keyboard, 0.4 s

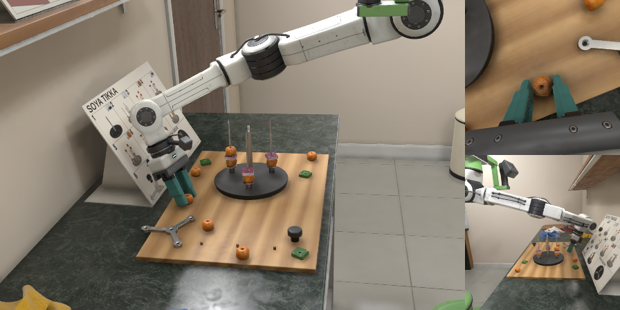R -155 644 1210, 36 92 -18, -43 0 -90, 33. Base. Camera 1494, -2 41 91, 100 6 0

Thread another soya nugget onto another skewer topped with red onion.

> x7
